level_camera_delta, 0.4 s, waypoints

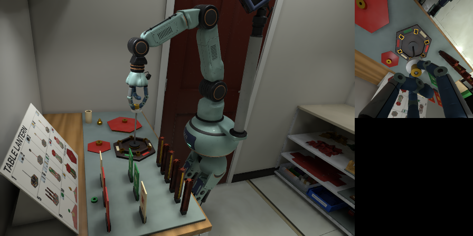R -140 377 950, 3 100 -5, 55 -5 -83, 28, tips 0 28 103, 16 7 149, -18 7 150. Base. Camera 626, 5 40 91, 99 -13 0

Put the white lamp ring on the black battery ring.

R498511503466500478485t500500500i491499497m509499497 B500500500
